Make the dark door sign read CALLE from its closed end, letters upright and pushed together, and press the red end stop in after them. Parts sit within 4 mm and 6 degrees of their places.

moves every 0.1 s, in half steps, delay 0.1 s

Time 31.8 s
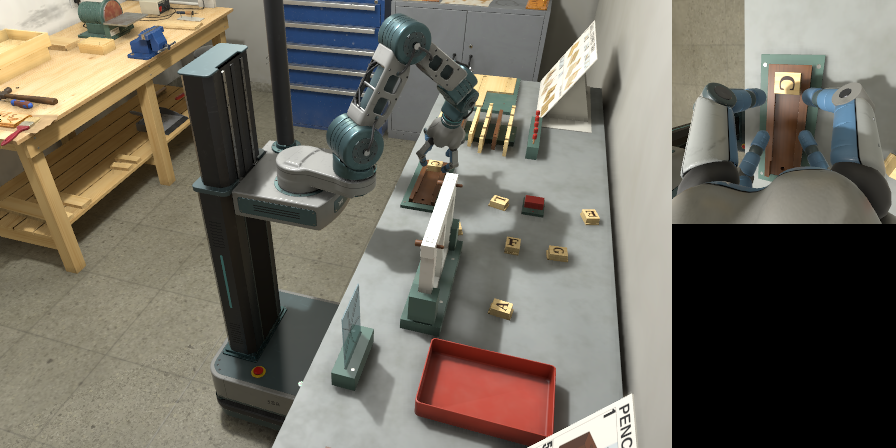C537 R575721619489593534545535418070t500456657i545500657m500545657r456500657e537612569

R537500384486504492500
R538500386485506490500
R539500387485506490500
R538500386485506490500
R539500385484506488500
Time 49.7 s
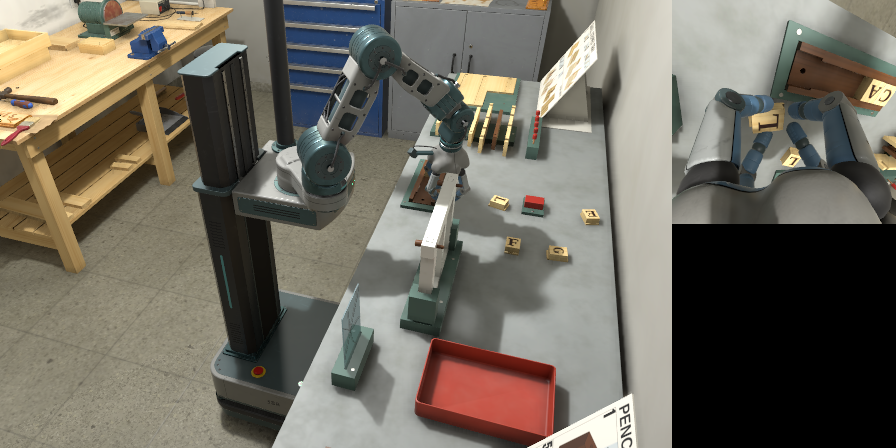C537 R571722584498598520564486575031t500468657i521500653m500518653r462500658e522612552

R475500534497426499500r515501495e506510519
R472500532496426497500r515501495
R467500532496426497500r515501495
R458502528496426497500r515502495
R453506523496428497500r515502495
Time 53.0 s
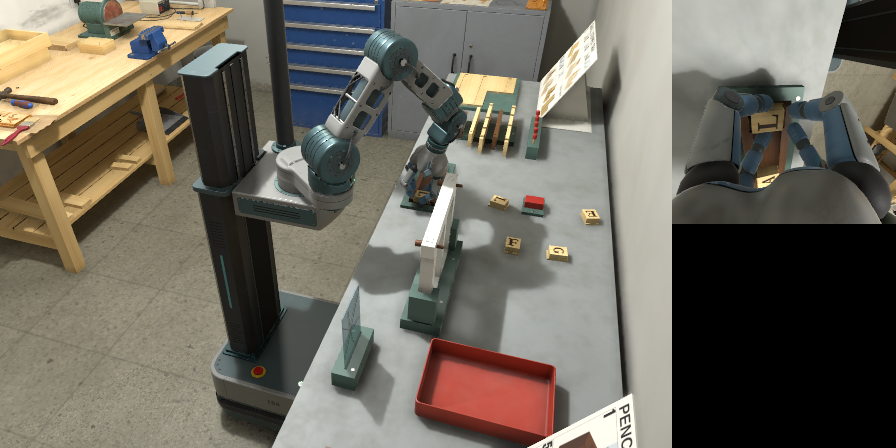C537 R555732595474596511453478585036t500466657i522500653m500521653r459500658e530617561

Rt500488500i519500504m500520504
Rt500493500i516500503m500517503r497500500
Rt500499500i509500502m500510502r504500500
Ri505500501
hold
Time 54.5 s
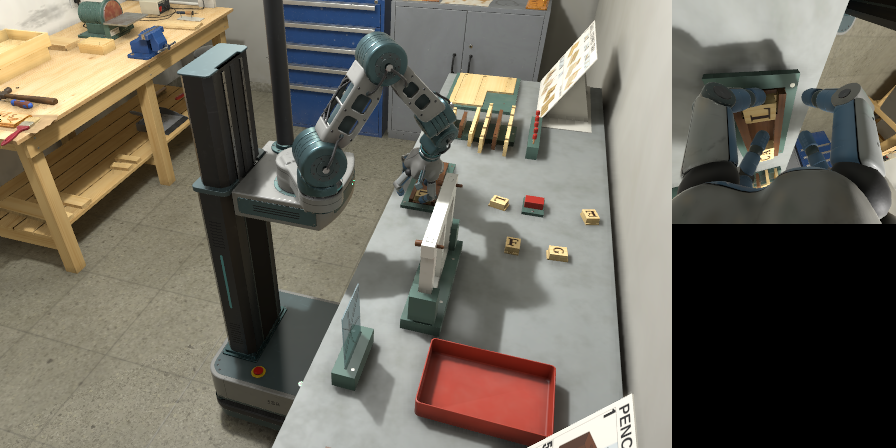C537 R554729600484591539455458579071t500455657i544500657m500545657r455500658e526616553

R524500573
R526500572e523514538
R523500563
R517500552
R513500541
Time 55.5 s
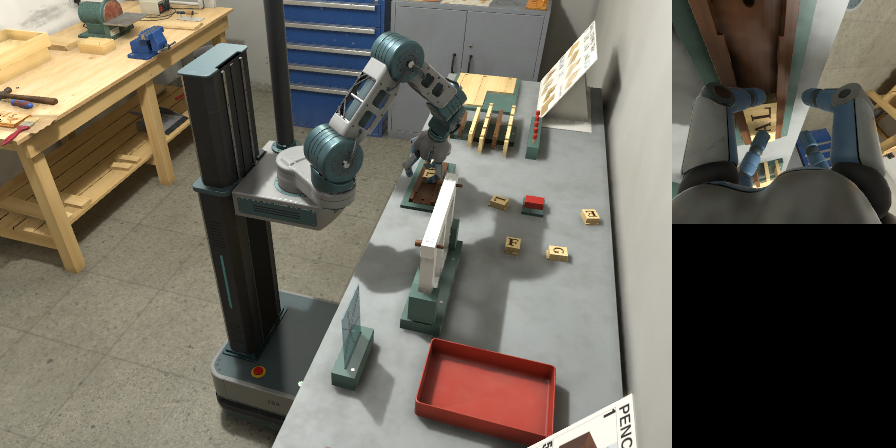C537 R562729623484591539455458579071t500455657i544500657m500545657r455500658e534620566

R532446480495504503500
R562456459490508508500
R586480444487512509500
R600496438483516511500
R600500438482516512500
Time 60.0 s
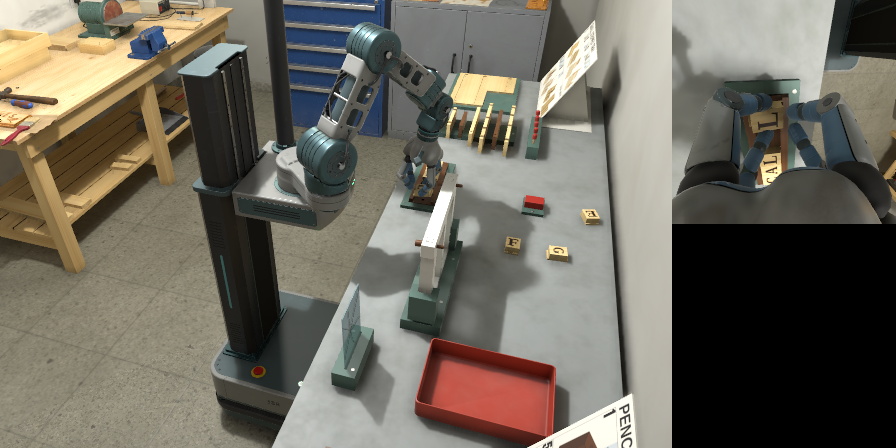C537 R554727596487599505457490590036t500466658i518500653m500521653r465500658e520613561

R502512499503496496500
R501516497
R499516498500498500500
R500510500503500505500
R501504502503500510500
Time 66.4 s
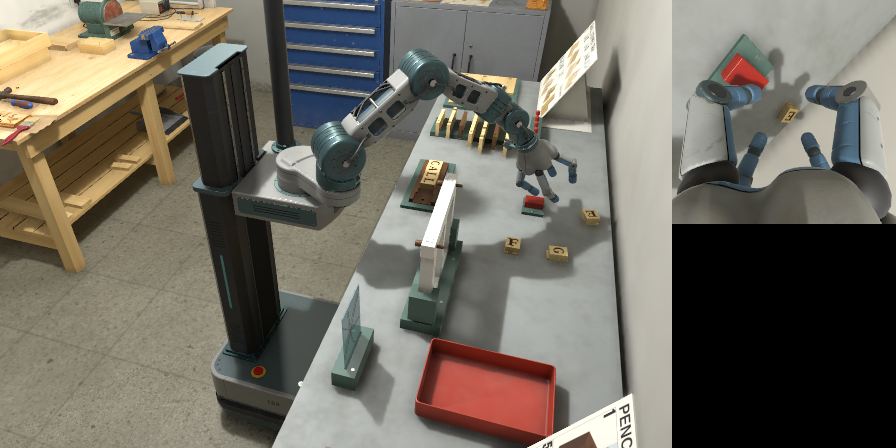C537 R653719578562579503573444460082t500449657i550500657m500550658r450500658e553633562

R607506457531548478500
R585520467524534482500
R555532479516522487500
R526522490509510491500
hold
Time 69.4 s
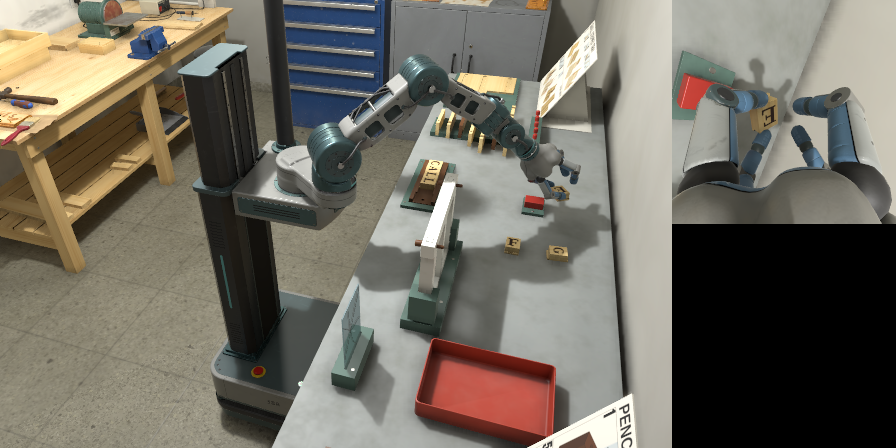C537 R647718583572568517565445447050t500459657i529500654m500528654r460500658e543628557

R373500526496454500500
R373502522495452498500e432476460
R371502518496450497500
R369500515497450499500
R371500514496452497500
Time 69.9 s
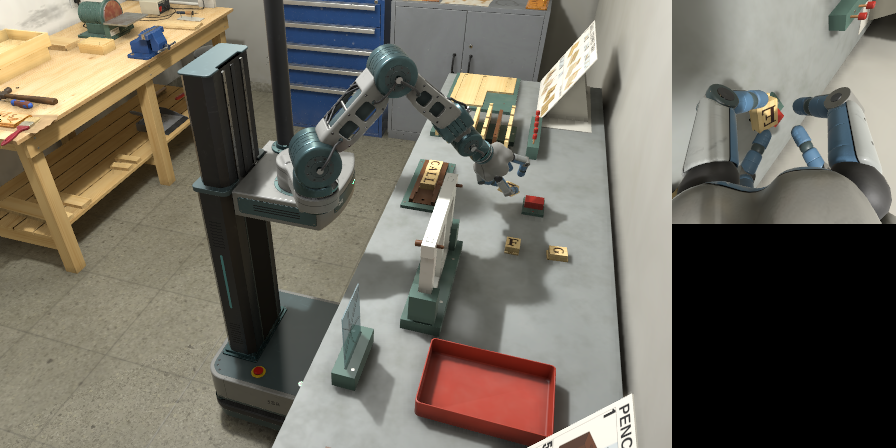C537 R612717590560568542579441481050t500459657i529500654m500528654r460500658e525620547

R372502516498454496500
R372500516499456498500
R373500515499460498500
R375504514499464498500
R380510514499468498500e453494489
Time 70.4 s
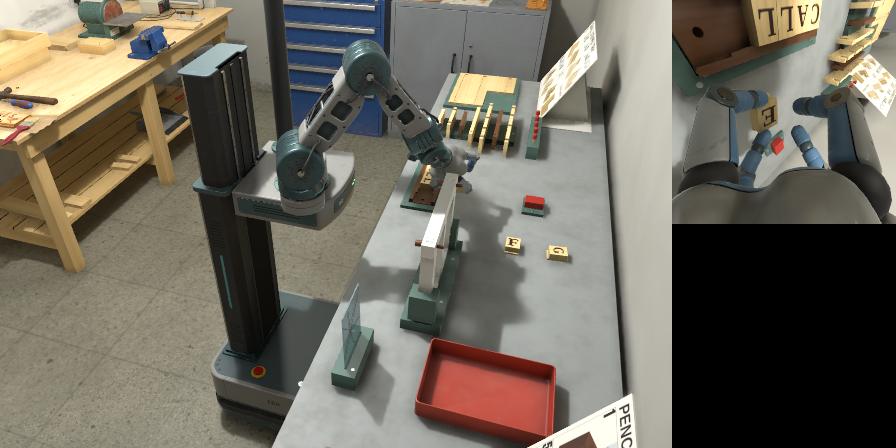C537 R578718594543567560578438513050t500459657i529500654m500528654r460500658e512616541

R406518511499478498500e472504495
R434526509500486500500
R468520504501492502500
hold
R497500499
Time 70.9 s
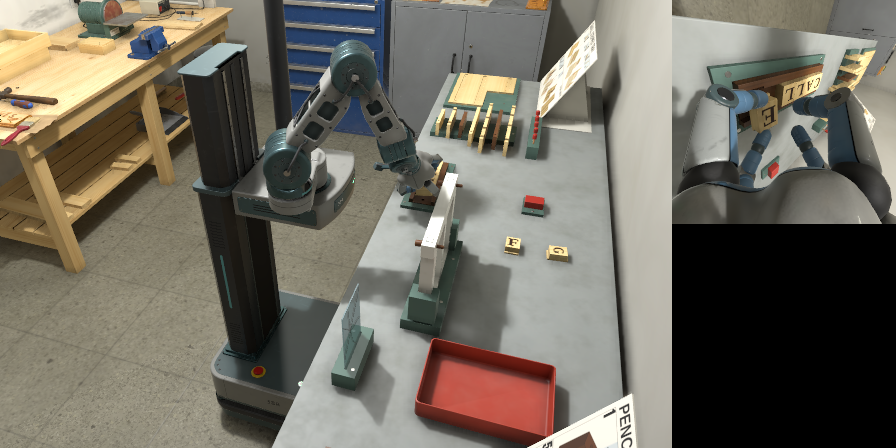C537 R559722596535567565574438525050t500459657i529500654m500528654r460500658e508617540

hold
hold
R498506496500496500500
R497514495502494499500
R500518496502496499500
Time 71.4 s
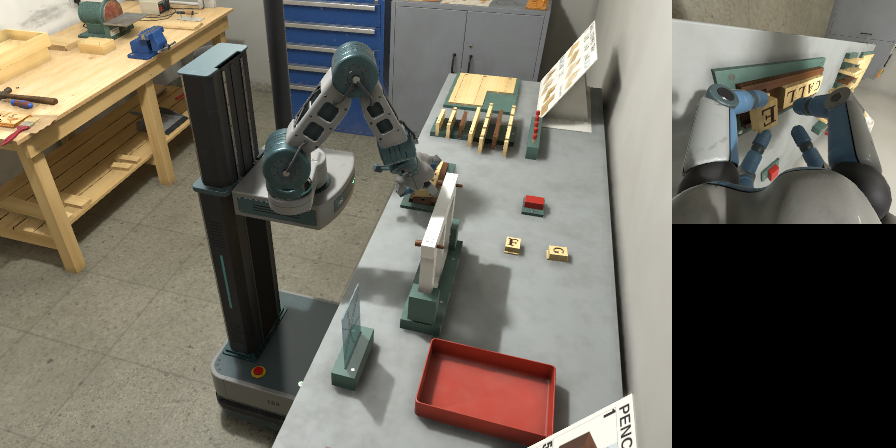C537 R558723596533567567574438527050t500459657i529500654m500528654r460500658e510618539

R501516497500498500500
R500510500500498504500
R500506500503500510500
R504506498505500513500
R508508498506500515500
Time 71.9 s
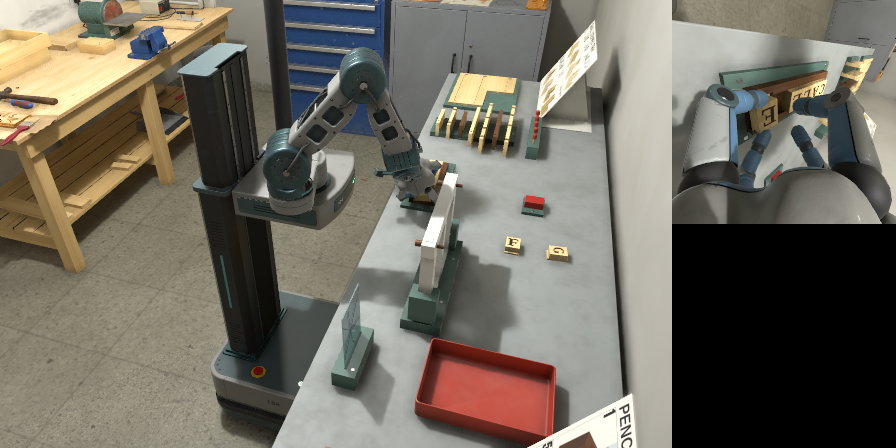C537 R559726595528567568577442526050t500459657i529500654m500528654r460500658e514621538

R508508498506500515500
R506508499504500511500
R504504498501500506500
hold
R500502500
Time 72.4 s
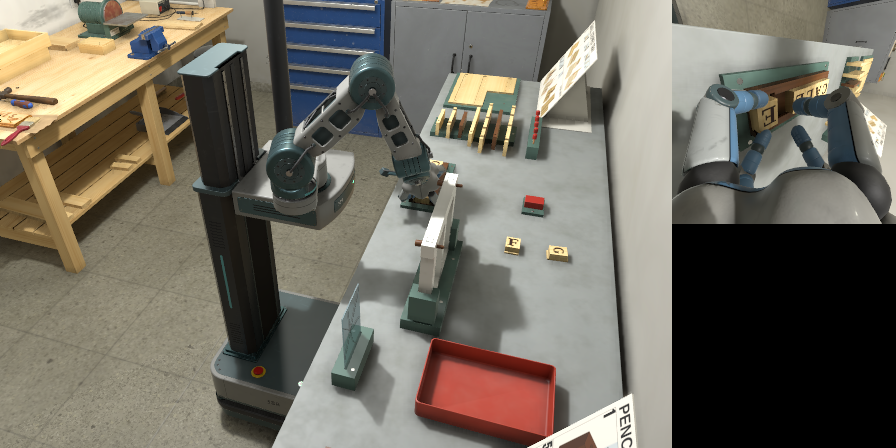C537 R560728595522567570582448524050t500459657i529500654m500528654r460500658e518623537

hold
Rt500506498r510500497
Rt500502499r503500499
Rt500499500i501500500m500501500r499500500
Rt500497500i503500500m500503500r497500500
Rt500495500i506500500m500506500r495500500
Rt500488500i516500502m500517502r488500500
Rt500486501i517500503m500518503r487500500
Rt500485501i514500503m500515503r486500500
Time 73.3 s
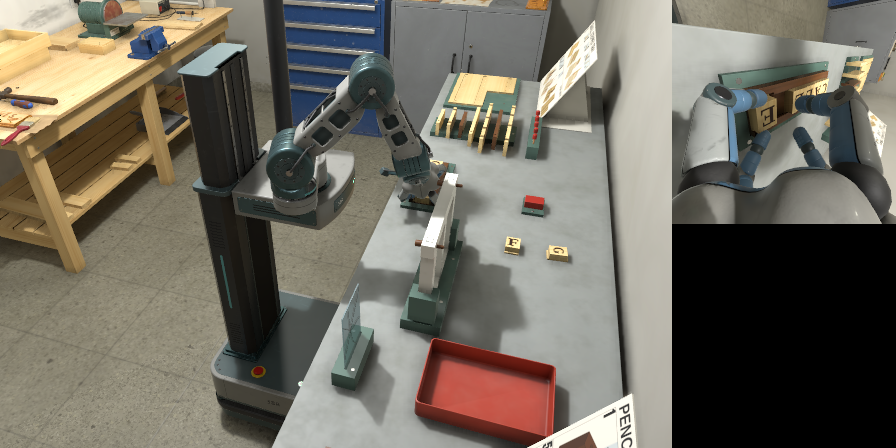C537 R560727595522567570581447524059t500457656i535500654m500534655r457500657e518623537

Rt500485501r487500501
Rt500485501i504500501m500504501r487500501
Rt500484501
Rt500484501r488500501
R495506498497500504500t500496502i496500500m500496500r498500502
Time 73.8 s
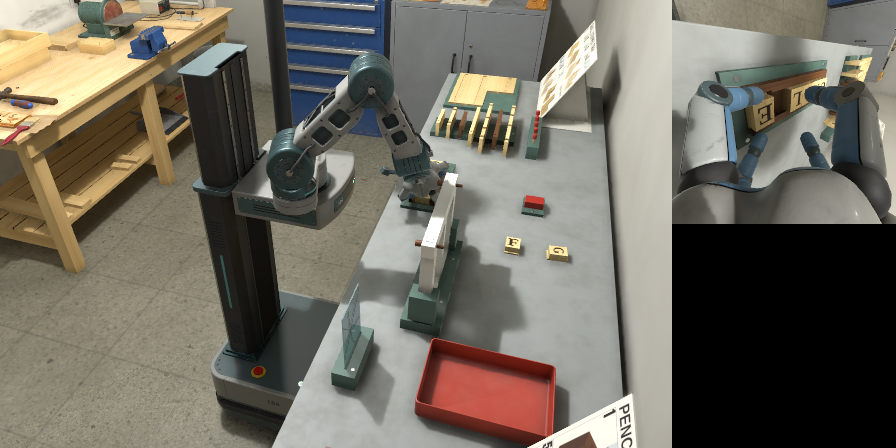C537 R561727595523567571581447524078t500452656i549500658m500549658r450500657e518622537

R490488499491496509500t500500501i495500499m500494499r507500500
R484470500484494516500t500505500i490500498m500490498r516500498
R479472503475492525500t500509498i488500497m500488497r518500497
R470490503466488534500r518500497
R463508504463488541500i495500499m500495499r517500497
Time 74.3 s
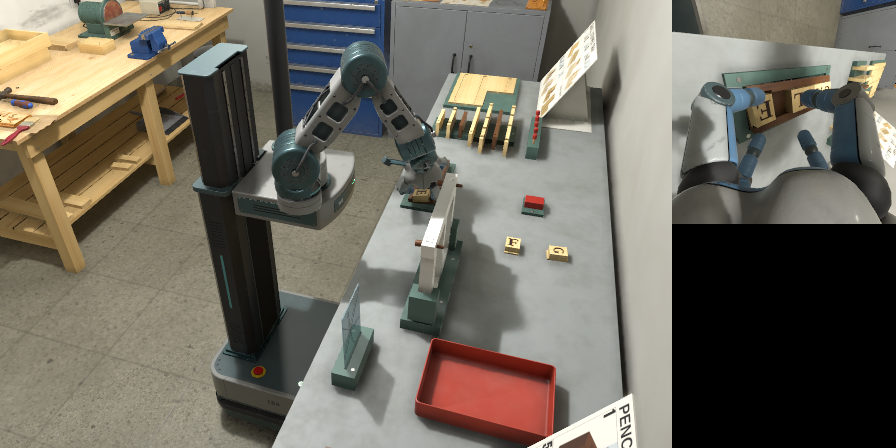C537 R558722594510579561586463535062t500458656i539500655m500539656r451500657e513615542

R477514504465490535500t500496501i508500502m500509502r498500501
R489528506473492526500t500495502
R499534510482494517500
R504524520i504500501
R509510529
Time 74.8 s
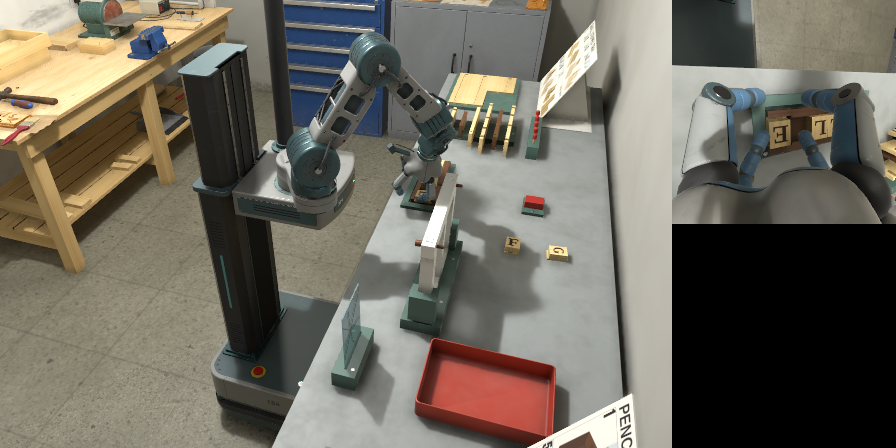C537 R553729596485590540588494547072t500454658i544500657m500545657r455500657e523616550

R512500539
R514498542500500500500e513510520
R512500534
R508500523
R504500511
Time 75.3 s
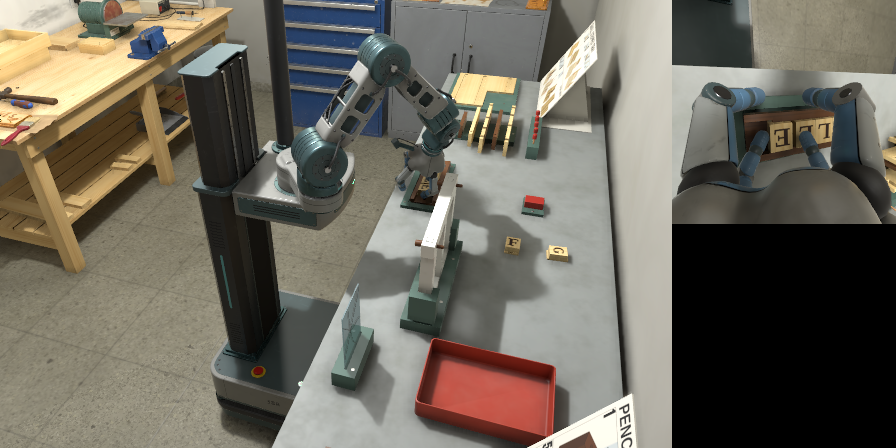C537 R556729605484591539588495547073t500454658i545500657m500546657r455500657e526618555

R500500504
hold
hold
R517472498t500494500i506500500m500506500r494500500
R540448494499500498500t500490500i511500500m500510500r488500500
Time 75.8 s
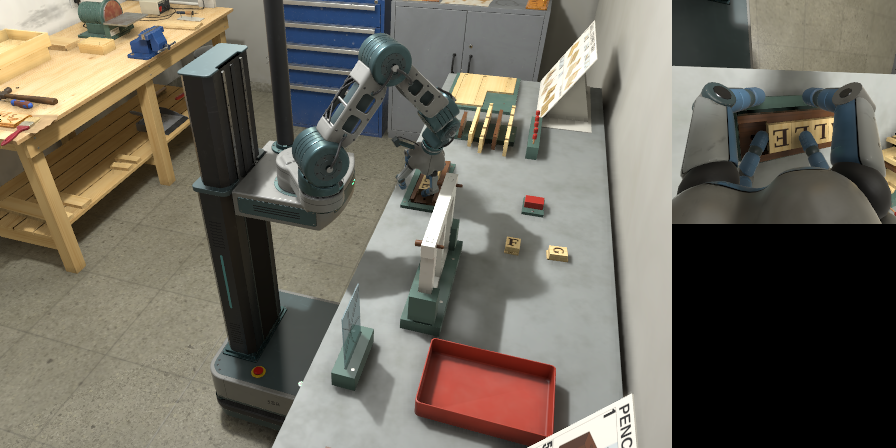C537 R556729606484591539588495547073t500454658i546500657m500546657r453500658e526617555

R573456487497502495500r488500499
R601480484496502493500i506500500r493500500
R617494481495504491500r499500500
R619500480494504489500
R616500479493504488500r502500500
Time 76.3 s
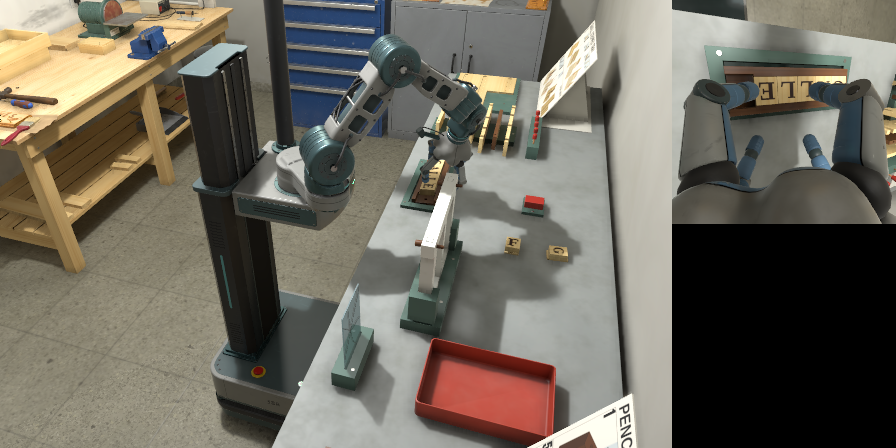C537 R580721602491592537589491545092t500444658i556500657m500555657r442500657e536621554

R616500479493504488500e553534505
R617500481493506488500e554536507
R616500482493506488500e555538509
R617500481493504488500
R616502479495504487500
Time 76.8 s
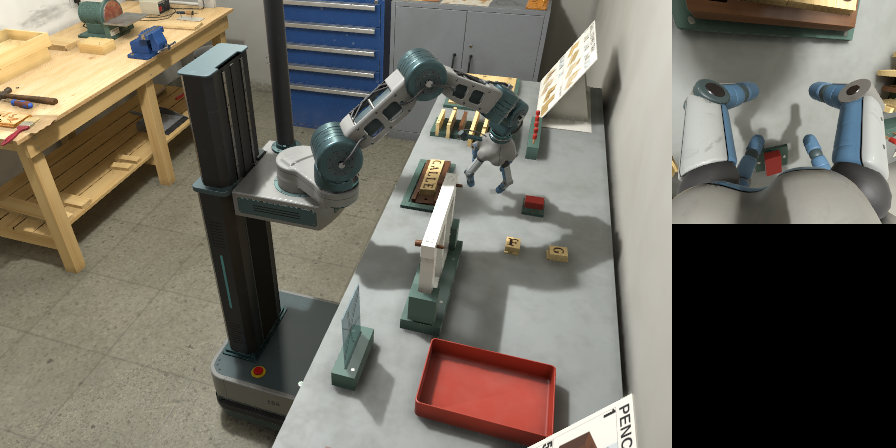C537 R609721597500595532589486543092t500444658i556500657m500555657r444500657e549628556

R613502481496506489500
R605504483495504491500
R582514487496502493500
R557522491499502494500
R529514495
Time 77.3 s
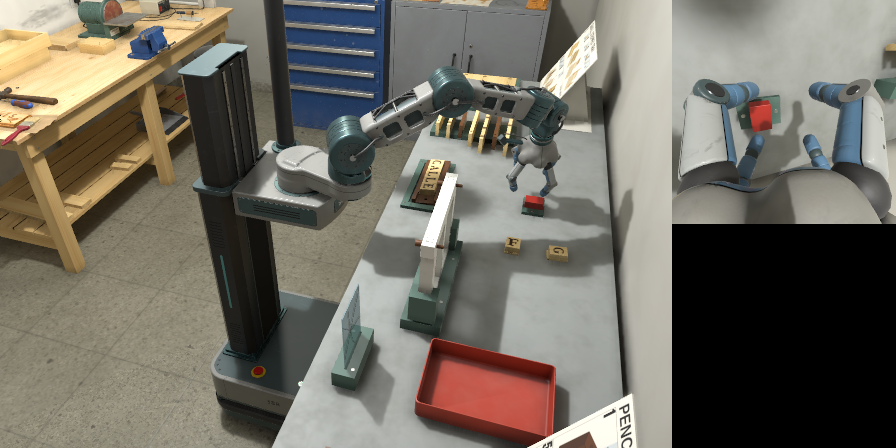C537 R637723593507596528589481541092t500444658i556500657m500555657r444500657e566641559

hold
hold
hold
R502514499
R502526499
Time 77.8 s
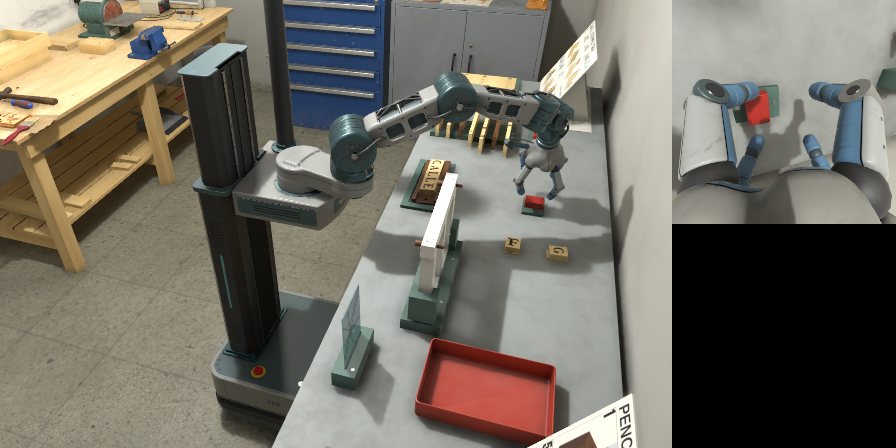C537 R641725592510596528589479541092t500444658i556500657m500555657r444500657e568644560

R502528499
R502522499t500506500i494500500m500494500r506500500
R500518500t500512500i488500500m500488500r512500500
R500512500t500512500i488500500m500488500r512500500
Rt500510500i489500500m500489500r512500500
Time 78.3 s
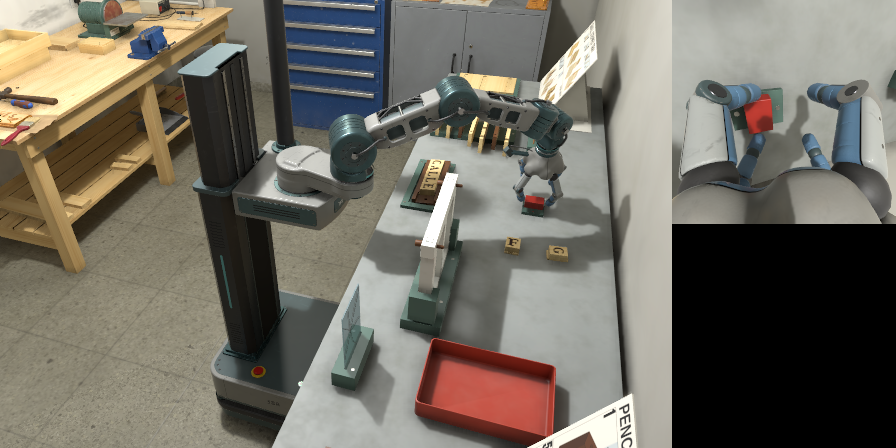C537 R641731592509596528589479540077t500452658i549500658m500548657r451500658e569646560

Rt500502499i496500499m500497499r505500499
Rt500507497i492500497m500492497r512500496
Rt500511496i487500496m500488496r518500495
Ri489500496
Rt500514497i489500497m500489497r521500495
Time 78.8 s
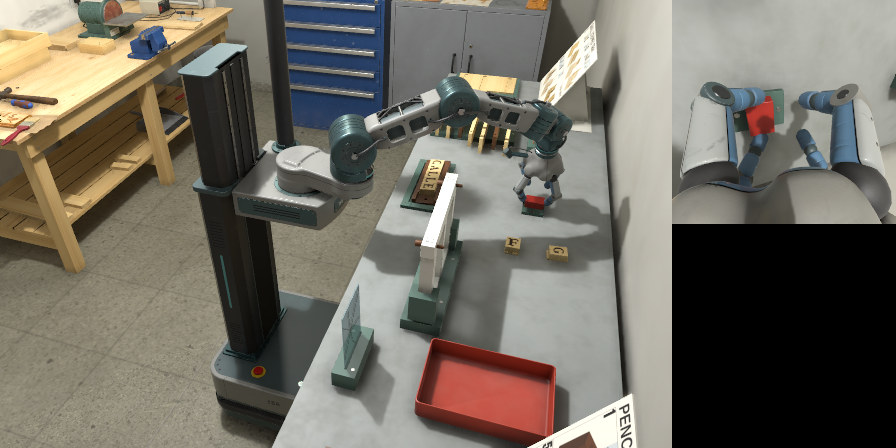C537 R641731592510596528589479540061t500455657i534500655m500535654r453500657e569646560

Rm500494499
Ri497500499
R498494501
R494464501
R481436503499500498500
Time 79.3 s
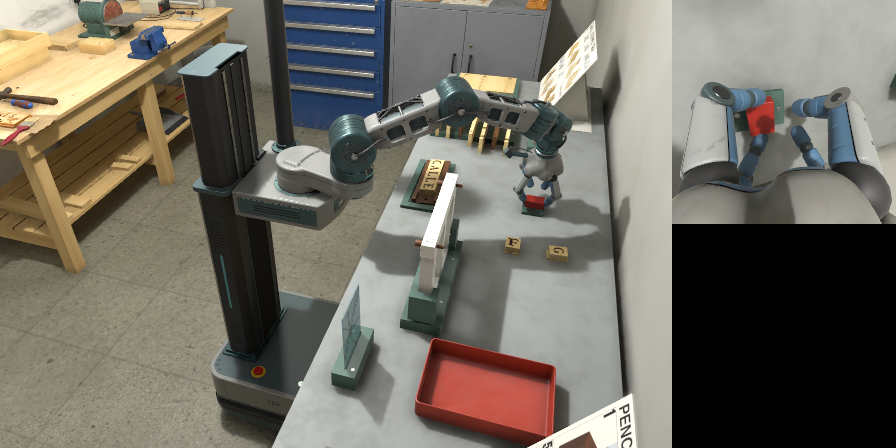C537 R640730592510596528589479540052t500456657i527500652m500527653r453500657e568645560

R443440509498500496500e441442489
R407460513498500496500
R386478513497500495500
R382492514497500495500
R382500517497498495500
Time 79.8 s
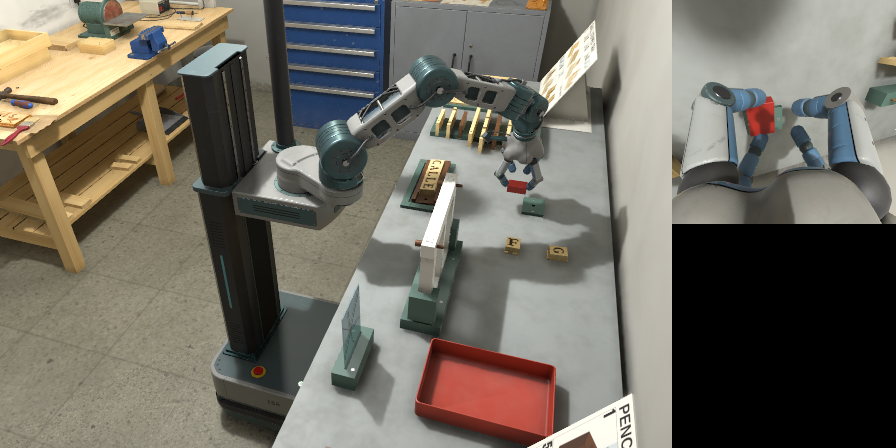C537 R620719594514595526588476540052t500456657i527500652m500527653r453500657e546627557

R381500515497498495500
R381500515497500495500
R382500517498500496500
R381500515498498496500
R381500515498498496500e412470494
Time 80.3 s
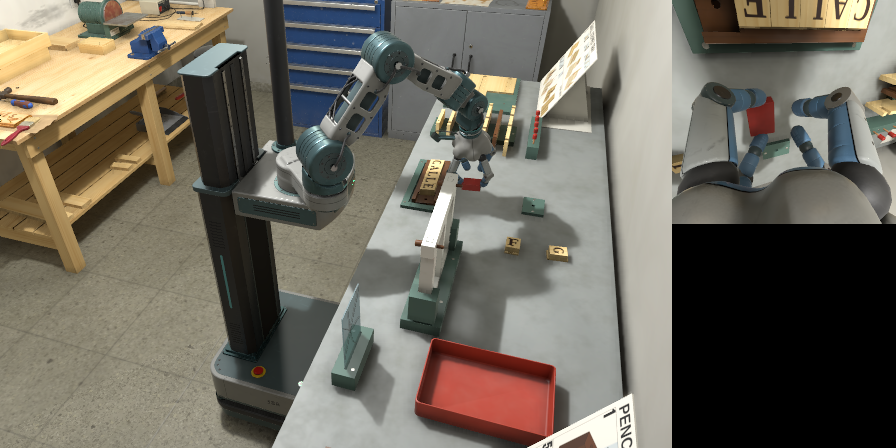C537 R588719599520595524586471541052t500456657i527500652m500527653r453500657e521614556

R387504514498500496500e419478494
R396510514498500496500
R426524511
R455534506
R479526503
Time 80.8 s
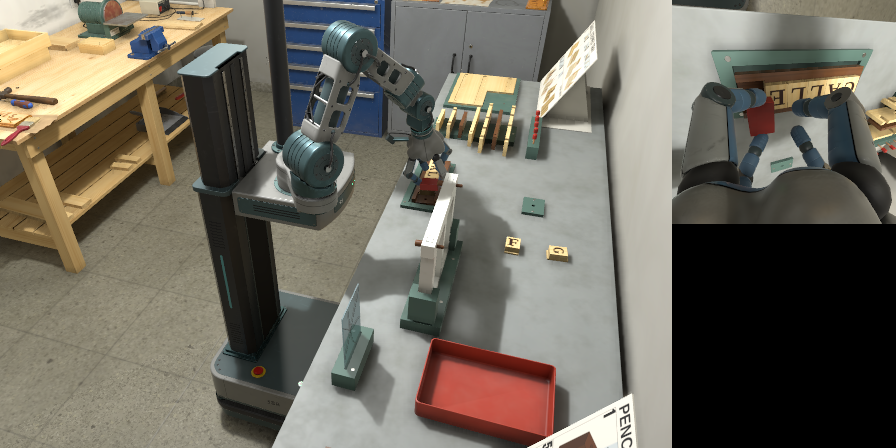C537 R563722602524594523585468542052t500456657i527500652m500527653r453500657e507610556

R494510501500500500500
hold
R500500500t500512498i500500501r521501495
R500502500498498501500r521501495
R496508497497494499500r522501495
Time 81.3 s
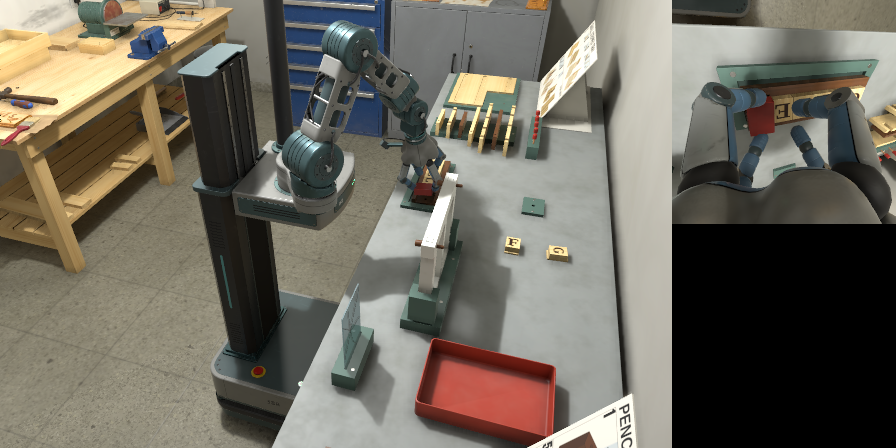C537 R561725602524594523585468542052t500456657i527500653m500527653r453500657e507611557

R495514496498492496500r522501494
R495520496r522502494
R497520499r522502494
R498516501501500506500r522502494
R501514502503500510500t500510498r523502494
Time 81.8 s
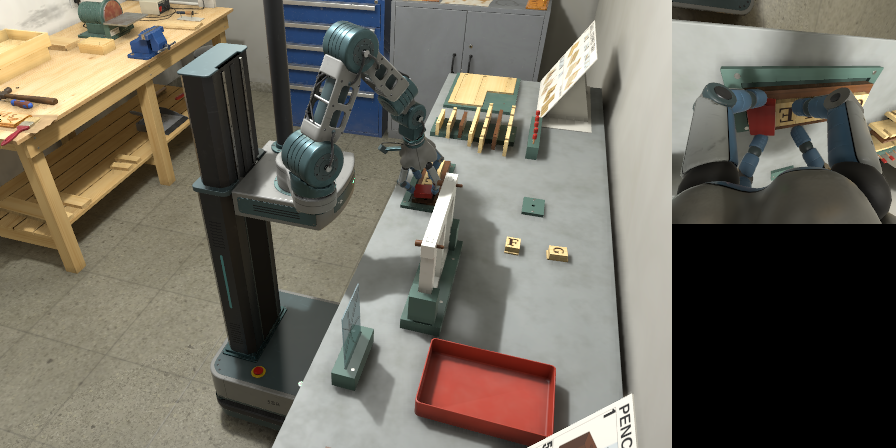C537 R560728601524594523583468546051t500457657i527500653m500527653r452500657e509612558

R504510498505500513500r523502494
R505512497506500515500r522502494
R508510498506500515500r522502494
R507508496506500511500r523503494
R505510497504500507500r522503495
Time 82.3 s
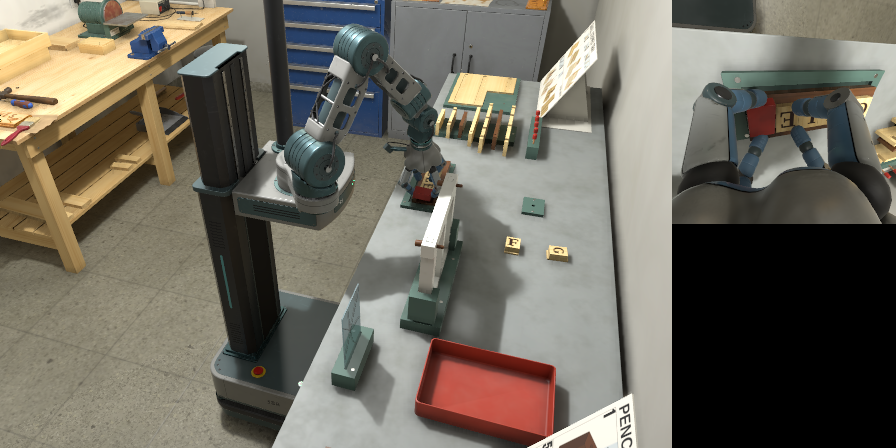C537 R561729601513596526586477545051t500457657i527500653m500527653r452500657e513613557

R502510499t500512497r521503495
Rr521503495
Rr520503495
R500510500502500499500r521503495
R500508500500500491500r521503495
